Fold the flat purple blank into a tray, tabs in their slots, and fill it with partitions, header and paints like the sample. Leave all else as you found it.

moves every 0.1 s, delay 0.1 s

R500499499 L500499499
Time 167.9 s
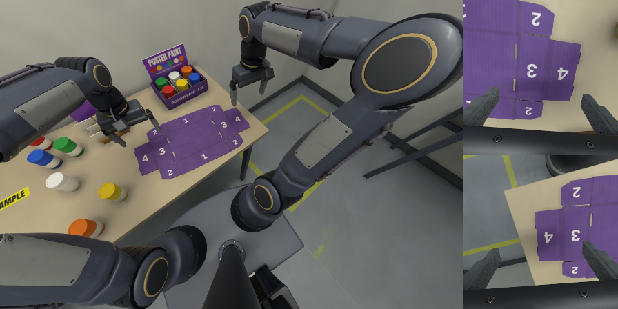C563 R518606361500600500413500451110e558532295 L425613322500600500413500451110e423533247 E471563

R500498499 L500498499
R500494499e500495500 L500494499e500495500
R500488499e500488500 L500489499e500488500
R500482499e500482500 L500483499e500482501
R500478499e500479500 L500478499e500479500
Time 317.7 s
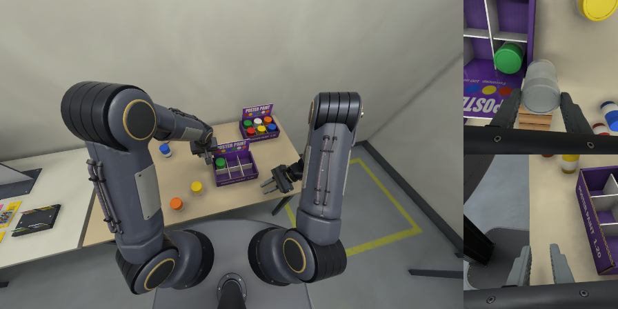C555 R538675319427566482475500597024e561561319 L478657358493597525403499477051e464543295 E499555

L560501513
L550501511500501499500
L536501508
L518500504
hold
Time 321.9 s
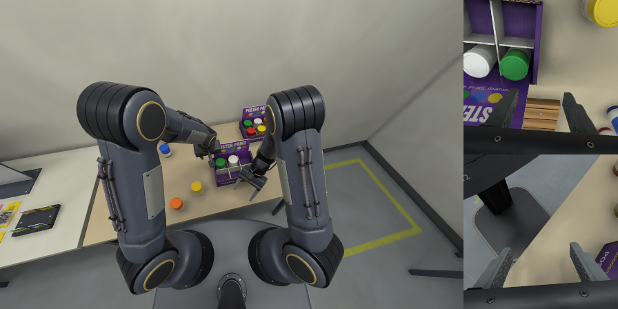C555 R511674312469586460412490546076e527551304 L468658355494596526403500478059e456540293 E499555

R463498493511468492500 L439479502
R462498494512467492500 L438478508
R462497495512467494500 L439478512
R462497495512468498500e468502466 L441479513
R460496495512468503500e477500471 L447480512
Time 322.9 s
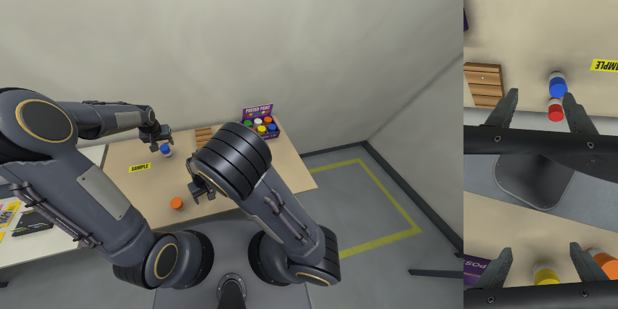C555 R470671307497599488425490435076e503550279 L424643362494596526403500477059e430539284 E499555

R456496494510467511500
R457496494510468511500
R457495494509468511500
R457495494509468511500
R462496494508472509500
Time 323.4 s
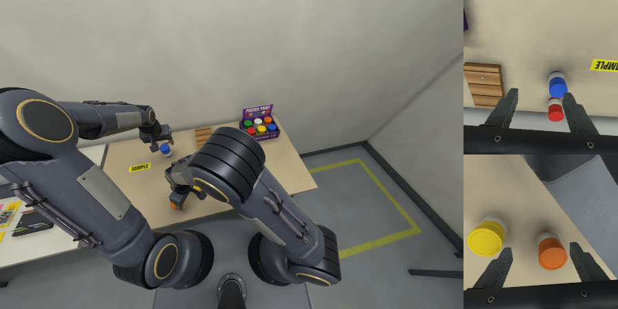C555 R447669305481598499476494403076e501552279 L424643362494596526403500477059e431539285 E499555

R471496495507479507500
R481497497505486505500
R491498498502493503500
hold
hold
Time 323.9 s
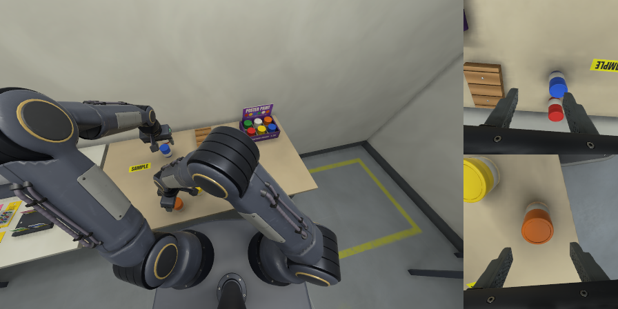C555 R437668304474597500498500400076e500553281 L424643362494596526403500477059e431539285 E499555

hold
hold
R502500499
R503500499 L503498499
hold
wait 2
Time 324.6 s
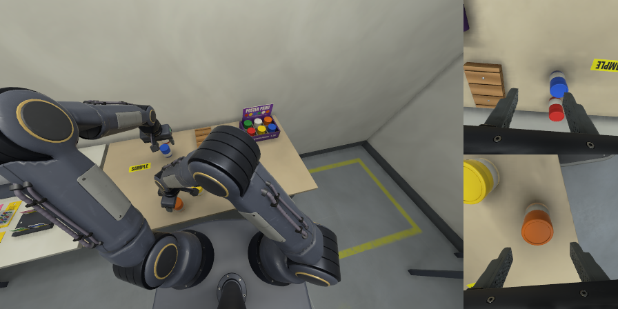C555 R438669304474597500498500400076e500553281 L425643362494596526403500477059e431539284 E499555

R501512500
R500524501
R500530502
R500527502
R501517500
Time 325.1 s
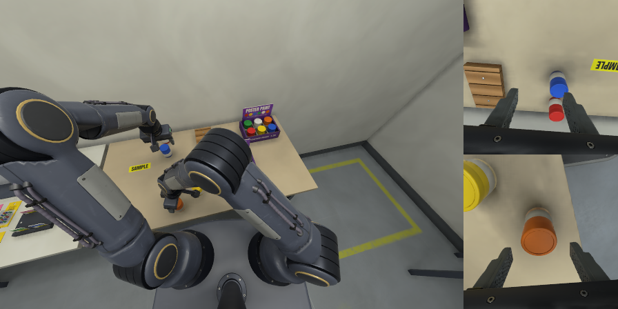C555 R438679304474597500498500400076e496560285 L425643362494596526403500477059e431539284 E499555

hold
hold
R501499500501501501460
R501499500501501500460
R501499499500500500460
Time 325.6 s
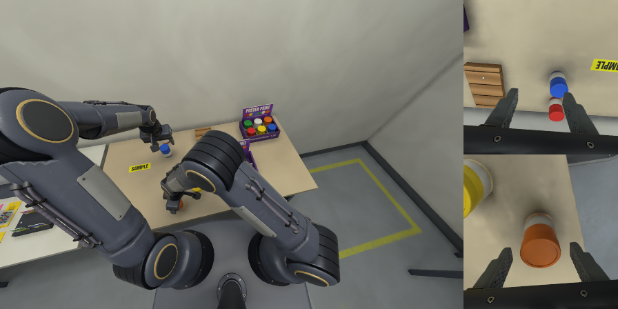C555 R438681305473596501497500400076e495561285 L425643362494596526403500477059e431539284 E499555

hold
R501500499500500500460
R501499499500500500460
R501499499500500500490
R501499500500500500490
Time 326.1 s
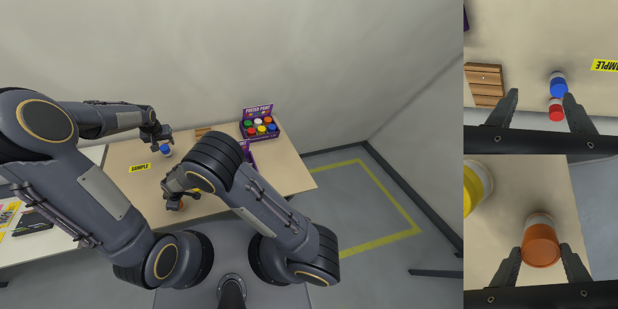C555 R438681305474597501498500400051e495561285 L425643362494596526403500477059e431539284 E499555

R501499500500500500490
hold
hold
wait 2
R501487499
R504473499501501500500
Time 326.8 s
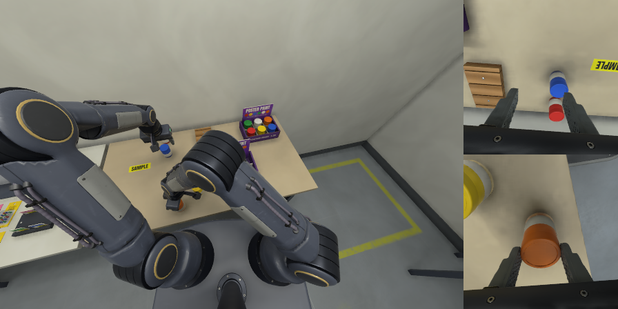C555 R438681305474597500498500400051e496560285 L425643362494596526403500477059e431539284 E499555

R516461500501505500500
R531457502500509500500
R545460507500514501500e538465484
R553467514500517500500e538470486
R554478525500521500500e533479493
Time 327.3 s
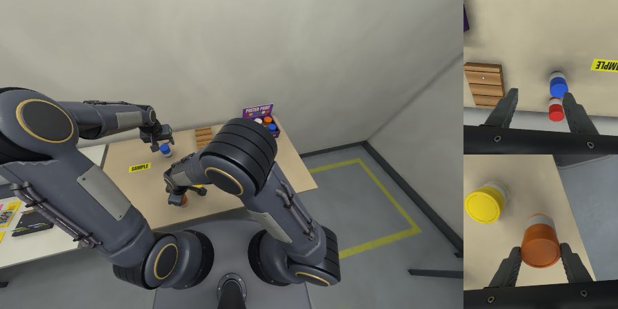C555 R451662307474596505483500402051e512544278 L425643362494596526403500477059e431539284 E499555

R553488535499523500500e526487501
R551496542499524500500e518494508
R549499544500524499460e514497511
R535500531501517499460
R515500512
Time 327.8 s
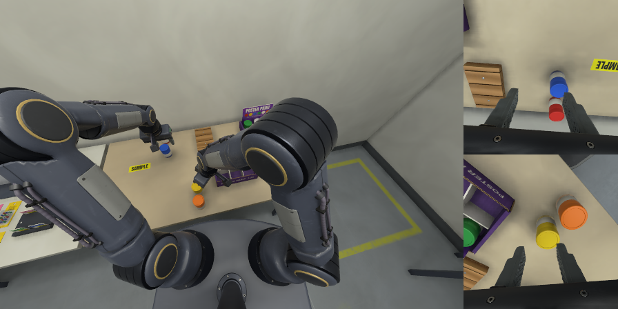C555 R477658326478596514445500417041e522540281 L425643362494596526403500477059e431539284 E499555

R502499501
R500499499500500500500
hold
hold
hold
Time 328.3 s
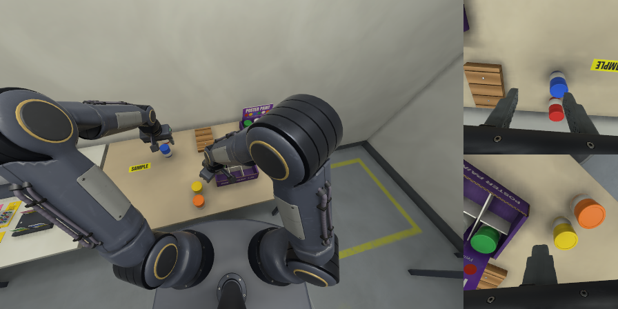C555 R479658328478596515443500418000e522540281 L425643362494596526403500477059e431539284 E499555

hold
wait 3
R499501496500494500540
R496503493500486500540
R493504489500477500540
R491505487500472500540
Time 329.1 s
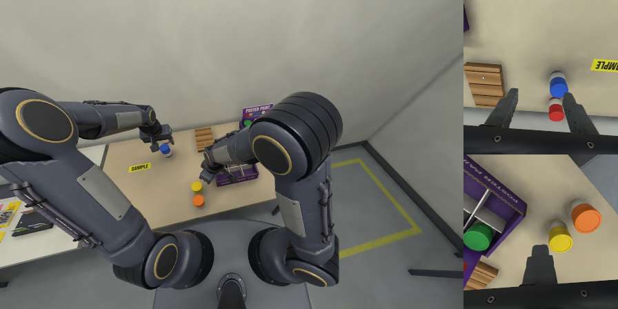C555 R477659326476597511458500409001e524540284 L425643362494596526403500477059e431539284 E499555

R489506485501468500540
R489507484500467500540
R490507483500467500540
R490507484500467500531
R490507484500467500500
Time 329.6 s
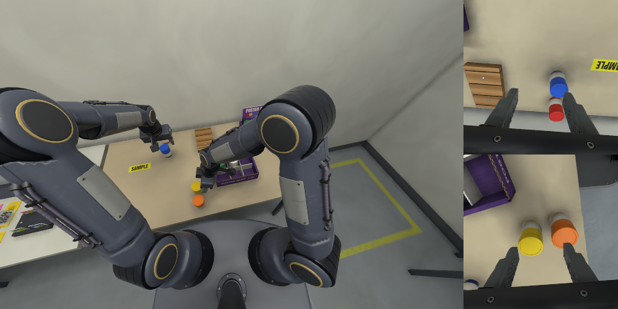C555 R471663318475597496515500401073e527544295 L425643362494596526403500477059e431539284 E499555

R490507484500467500500
R491507485500467501500e496512516
R492507485500468501500e494512514
R492507484500468500500e493513514
R492507486500470500500e492514513
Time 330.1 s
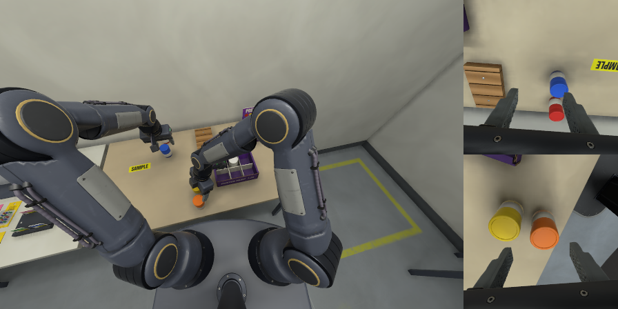C555 R466667310481597483567500426076e525550303 L425643362494596526403500477059e431539284 E499555

R493506488500475500500
R496504491500482500500
R498501495500490500500
hold
hold
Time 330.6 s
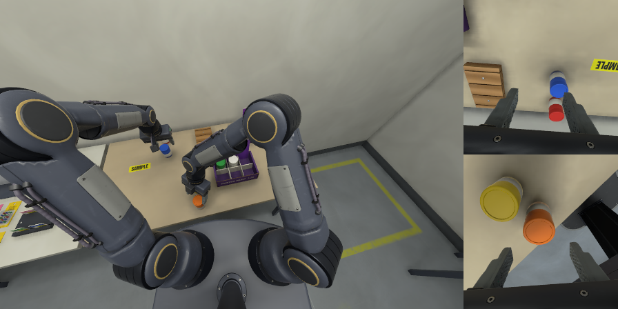C555 R463669307487597478586500448076e523554306 L425643362494596526403500477059e431539284 E499555

hold
R501511500
R501523500501500501500
R501530500
R501527500
R501517500
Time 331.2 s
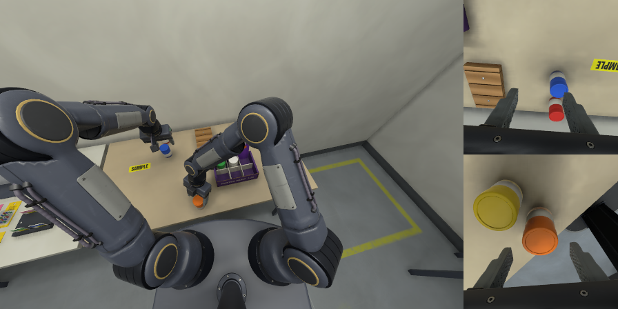C555 R463678307486597478586501448076e518560310 L425643362494596526403500477059e431539284 E499555

hold
R501500499
R501499499500500500460
R501499499500500500460
R501499499500500500460
hold
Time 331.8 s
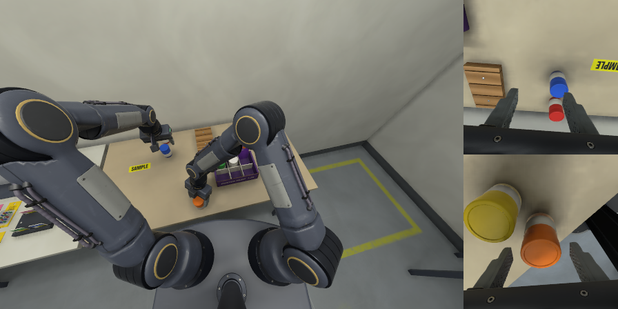C555 R463681307486597478585501448076e518561310 L425643362494596526403500477059e431539284 E499555

hold
R501500499500500500460
R501500499500500501460
R501500499500500501490
R500500499500500500490
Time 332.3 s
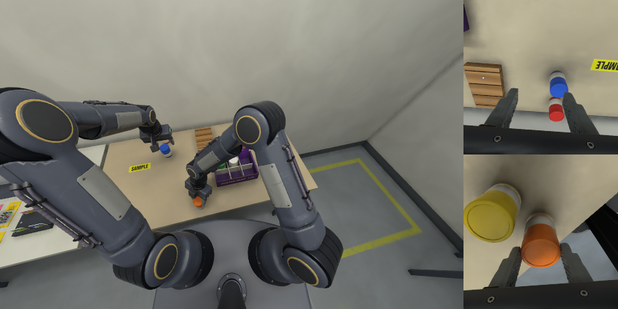C555 R464681307485597478585501448051e518561310 L425643362494596526403500477059e431539284 E499555

R500500499500500500490
hold
hold
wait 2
R502486500
R504472501500502500500
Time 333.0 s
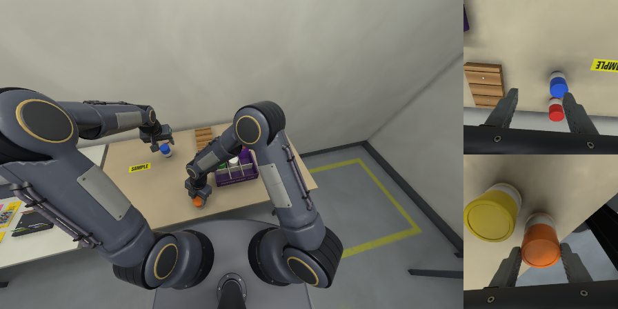C555 R463681307486597478585501448051e519561310 L425643362494596526403500477059e431539284 E499555

R512465507500512500500
R523468513500522500500
R531474519500530500500
R536478523500534500500
R536481523500535500500
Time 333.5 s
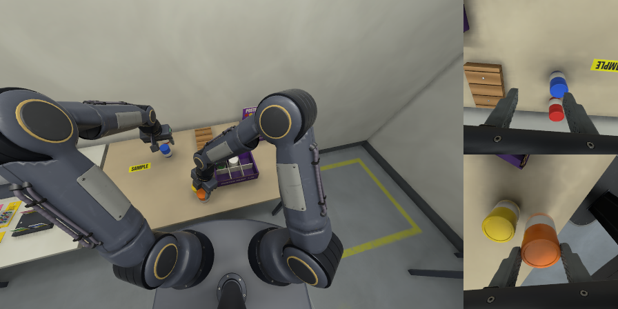C555 R473666314479597484564501423051e533548303 L425643362494596526403500477059e431539284 E499555

R538480524500536500500e527480480
R538480524499536500500e523482478
R536482524500535500500
R536484526500535500500
R534488528500535500500
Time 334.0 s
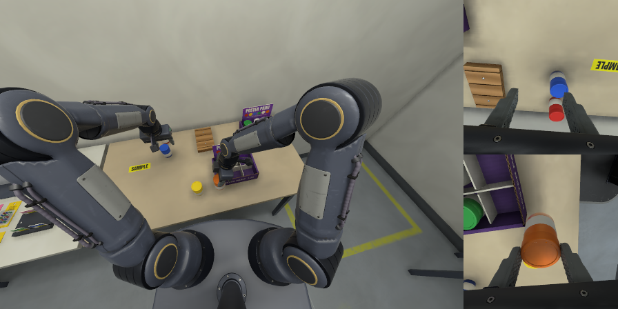C555 R492656327473596499504501400051e545539292 L425643362494596526403500477059e430539284 E499555

R531493531500535500500
R527497534500535500500
R525500536500535500500
R525503537500535500500
R524504538500535500500
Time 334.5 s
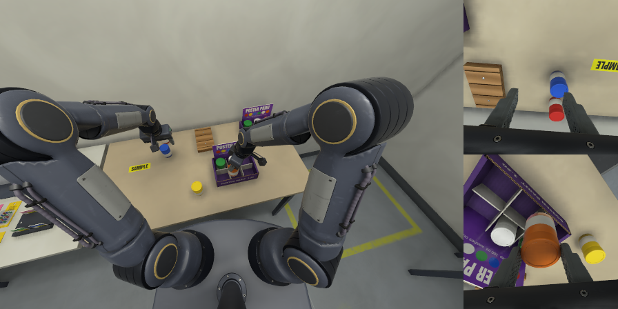C555 R507654344478596515444500417051e544539291 L425643362494596526403500477059e430539284 E499555

R524504537500534500500
R525504537500535500500
R524503535500534500500e474512511
R520502528500527500500e477512510
R514501521500520500500
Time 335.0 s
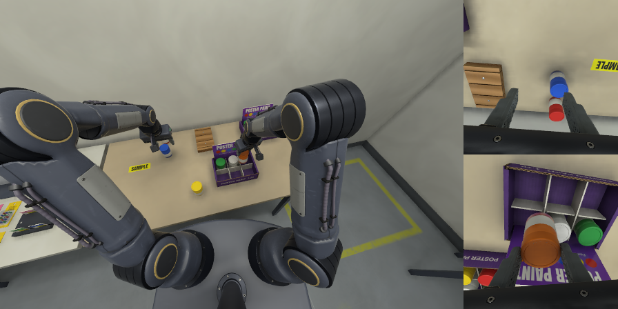C555 R519657364490596524406499465051e532544296 L425643362494596526403500477059e430539284 E499555

R508500511500511500500
R503499503501504500500
hold
hold
hold
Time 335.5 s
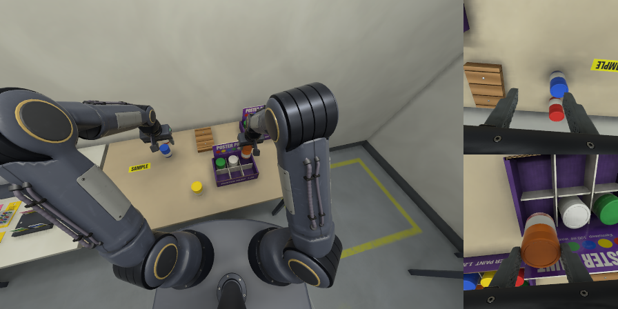C555 R522657368494596526402499478051e530545297 L425643362494596526403500477059e430539284 E499555

hold
hold
R500500499
hold
R500499499
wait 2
R501511499
R501523499
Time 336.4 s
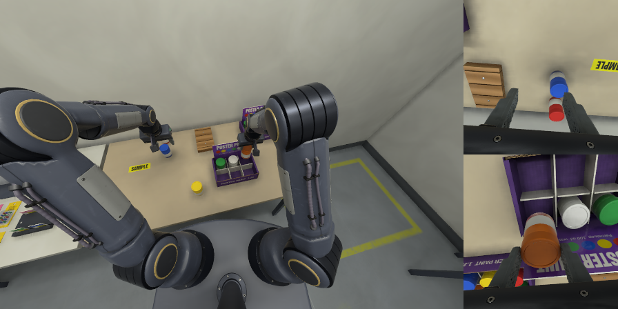C555 R521658368494596526402499478051e530546298 L425643362494596526403500477059e430539284 E499555

R501534498499499500500
R500537499
R500533499
R500526498500499500500
R500519498
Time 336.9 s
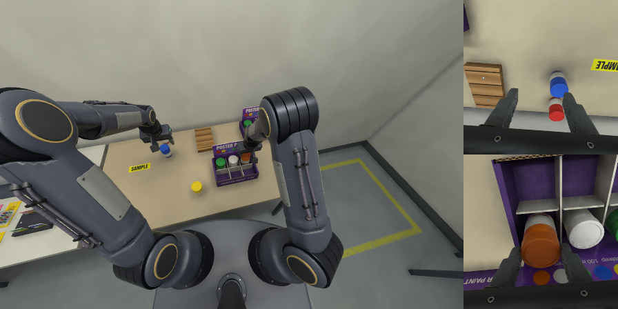C555 R521675368493597525403499477051e529554309 L425643362494596526403500477059e430539284 E499555

R501515499
R501508500
hold
hold
R501500498500500500510
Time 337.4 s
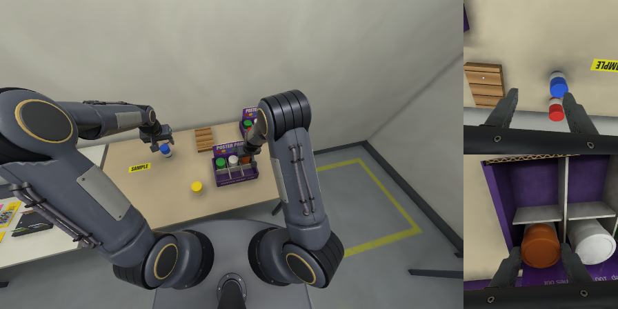C555 R521680368493597525403500476051e529557312 L425643362494596526403500477059e430539284 E499555

R501500498500500500508
hold
hold
hold
hold
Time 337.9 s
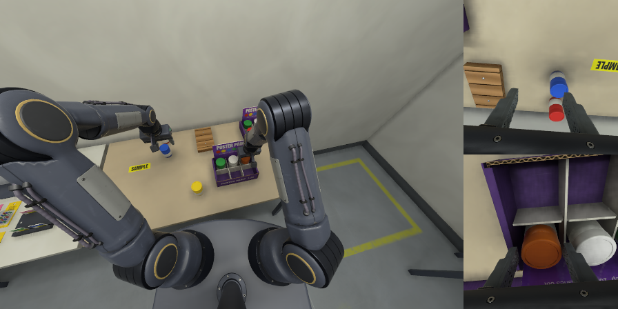C555 R521680368493597525403500476059e529557312 L425643362494596526403500477059e430539284 E499555

R500494500 L498502504500500500517
R500484500 L493508513
R507473500 L487516526
R518465499 L481524538
R531464500 L477528545
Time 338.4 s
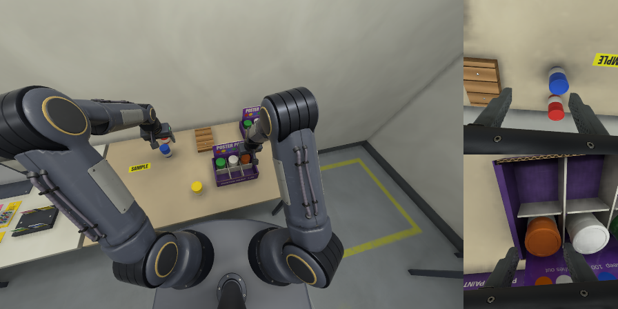C555 R525671368493597525403500476059e532551307 L420649372494597525403500477076e430545295 E499555

R540467500 L475530548500499500500
R540474500 L476530548
R532480500e517491491 L476530548
R520487500e508495495 L478526543
R509494499e502499498 L483520533
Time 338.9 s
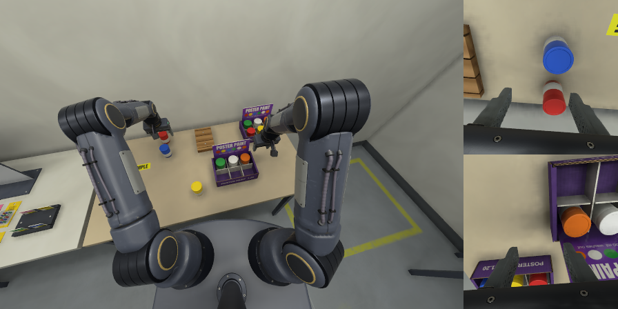C555 R541658368493597525403499476059e544544300 L407665396494597524403500477076e424567316 E499555

Re500501501 L490512520
L496505509
R500499499
R500499499
hold
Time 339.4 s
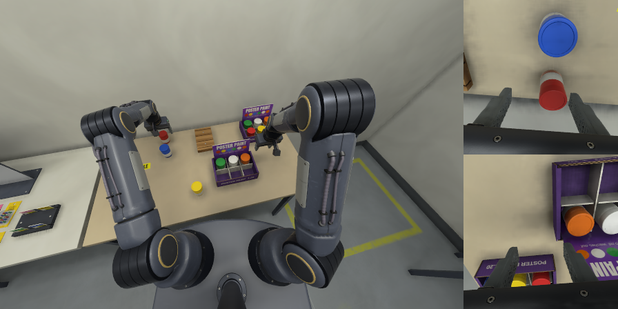C555 R541658368493597525403499476059e544544300 L404668402494597525403500477076e424574320 E499555

B503501495
B512503484
B521504473
B523504471
B514503483
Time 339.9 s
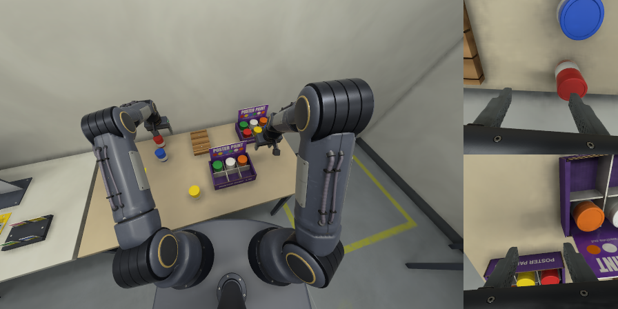C555 R542658368493597525403500476059e544544300 L404669402494597525403500477076e424574320 E499555

hold
hold
hold
hold
hold
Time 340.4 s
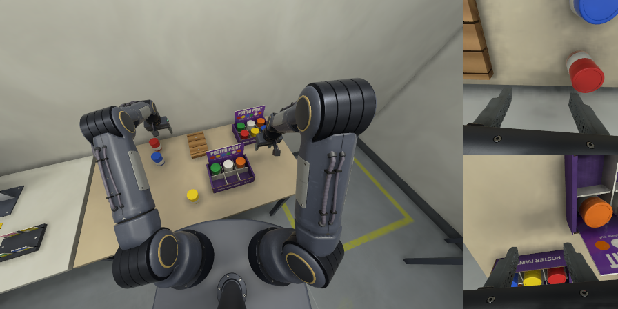C555 R541658368493597525403500476059e544544300 L404668402494597525403500477076e424574320 E499555

hold
hold
L491499496500499500500
L480499493500498500500
L467499490500496500500
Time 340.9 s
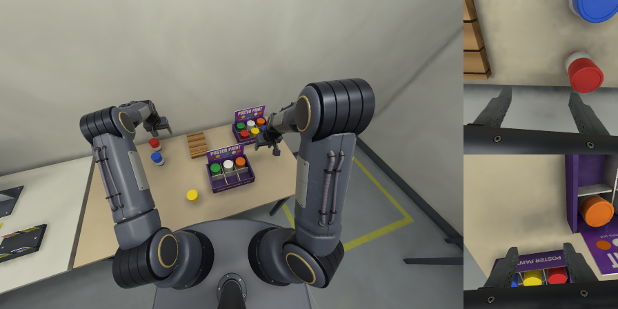C555 R541658368493597525403499476059e544544300 L400669401493597525403500475076e422574319 E499555

L462498489501495500500
L464499489501496500500
L473499491500497500500
L486499495
hold
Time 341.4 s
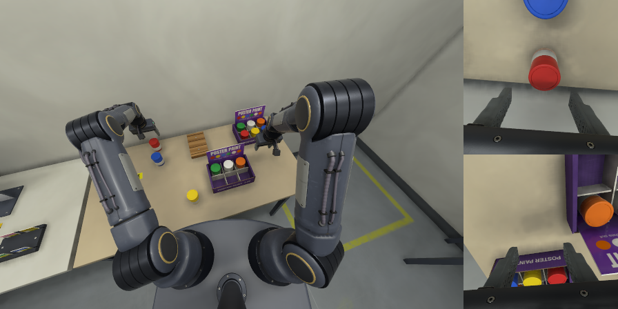C555 R542658368493597525403500476059e544544300 L385668397492597525405500469076e415576317 E499555

L501499499
hold
L501501499
L501511499
L501522499
L501528499
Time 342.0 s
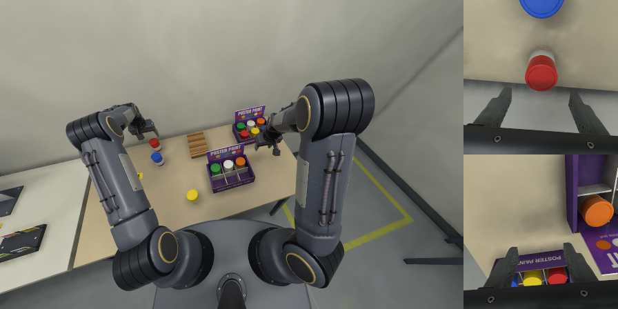C555 R541658368493597525403500476059e544544300 L385673397492597525405500470076e414578318 E499555

L501528499
L501517498
hold
L501498499
L501498499500500500460
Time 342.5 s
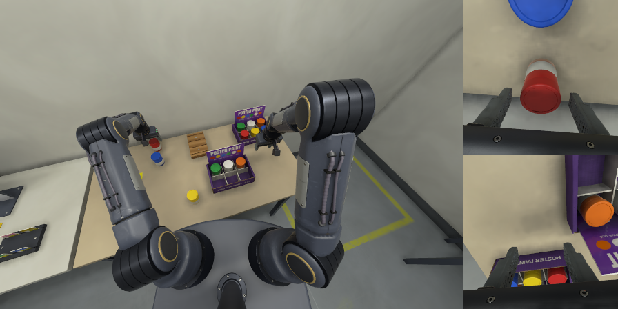C555 R541658368493597525403500476059e544544300 L385681396492597525405500469076e414582319 E499555

L501499499500500500460
L501499499500500500460
L501499499500500500460
L501499499501500500460
L501499499501500500490
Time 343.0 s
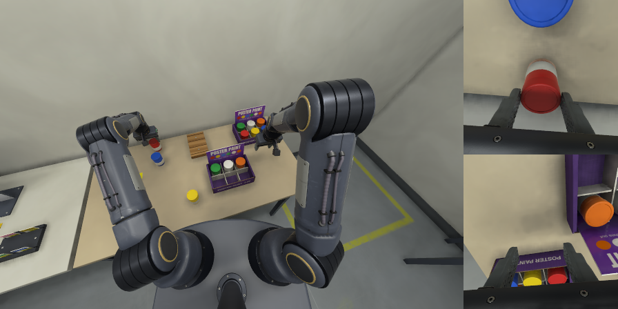C555 R541658368493597525403500476059e544544300 L385681396492597525405500469051e414582319 E499555

L501499499500500500490
L501499499500500500490
hold
hold
hold
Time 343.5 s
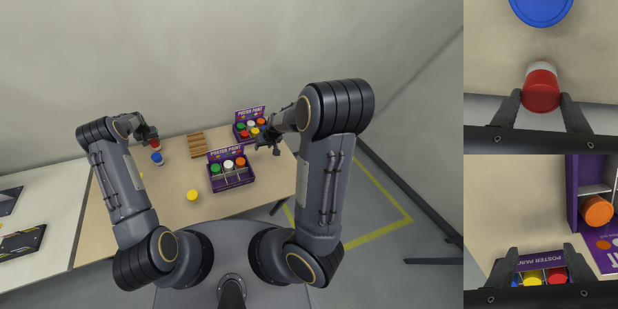C555 R541658368493597525403500476059e544544300 L385681396492596525405500469051e414582319 E499555

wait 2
L501485499
L506471496
L522467486
L541475473
L555482466
L559487464
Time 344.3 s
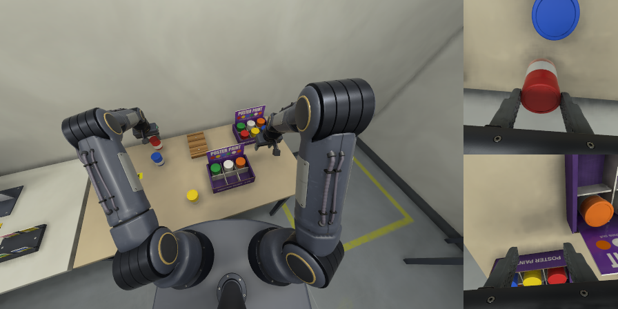C555 R542658368493597525403500476059e544544300 L397670389492596526405500469051e421564312 E499555

L560489462
L558488461
L555483459
L553479459
L554478458
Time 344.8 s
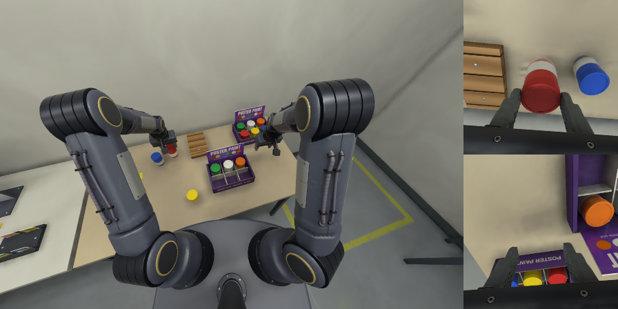C555 R541658368493597525403500476059e544544300 L426663370492596526405500469051e437547300 E499555

L554481459
L556487462
L559493464
L561499466
L562501467
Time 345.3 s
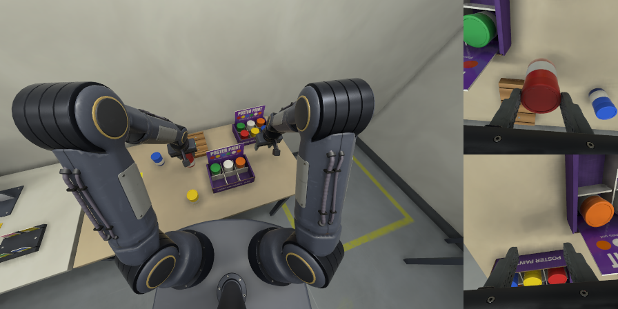C555 R541658368493597525403499476059e543544300 L458656349492596525405500469051e455537287 E499555

L562502467
L560501468
L549501474
L536501480
L518500489
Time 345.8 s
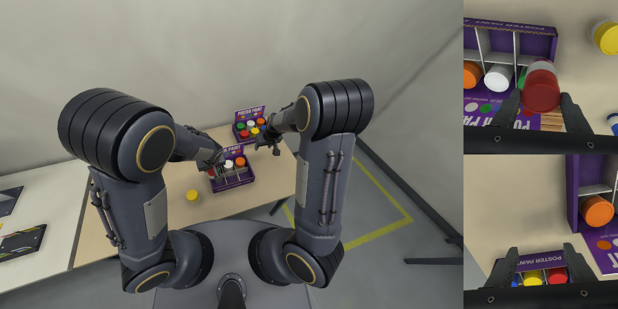C555 R541658368493597525403499476059e543544300 L483657336491596525405500469051e473537278 E499555

L507499496
L500499499
hold
hold
hold
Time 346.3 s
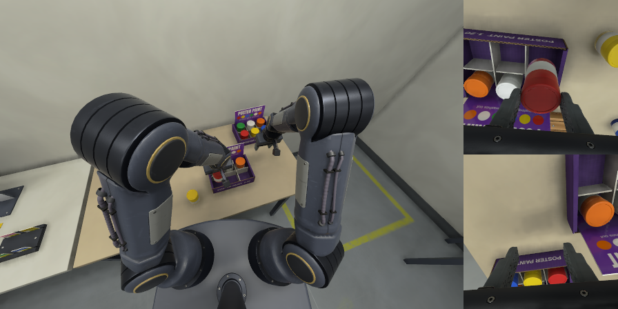C555 R541658368493597525403499476059e543544300 L486658334492596525405500469051e474537277 E499555

hold
L499499499
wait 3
L499511500
L499523500
L499533500499501500500
L500536500
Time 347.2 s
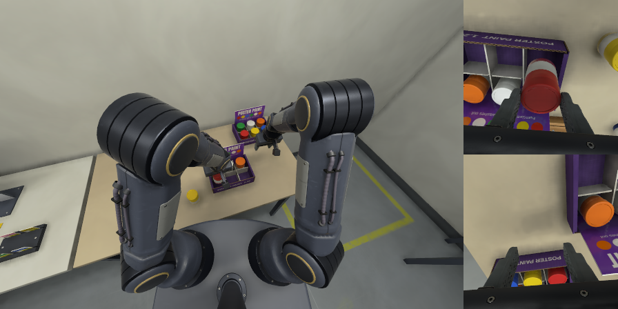C555 R541658368493597525403499476059e543544300 L486666334492597525405500470051e480541283 E499555

L500533500
L500526499
L500519499
L499514499
L500507499
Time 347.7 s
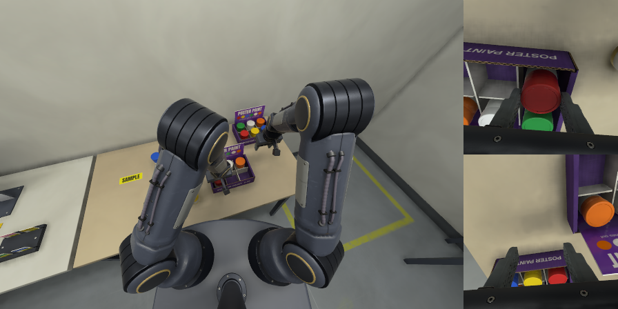C555 R541658368493597525403499476059e543544300 L486679335492597524404500470051e488549292 E499555

hold
L500500499
hold
L499500499500500500510
L499500499500500500508
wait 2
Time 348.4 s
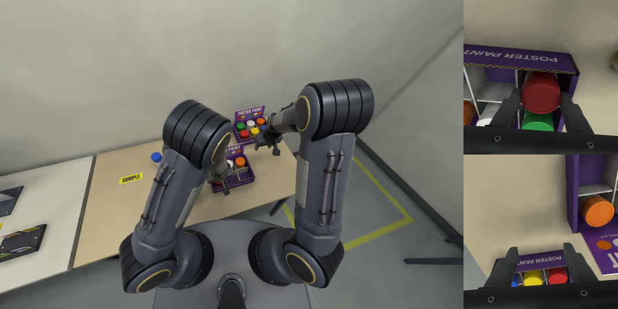C555 R541658368493597525403499476059e543544300 L486680334492597524404500470061e488550293 E499555

R498499498500499500517 L500497499
R487501491500494500500 L500486500
R473502483500488500500 L496473501500501500500
R457504473500482500500 L481464505498503499500
R446505466501476500500 L464462509495506499500
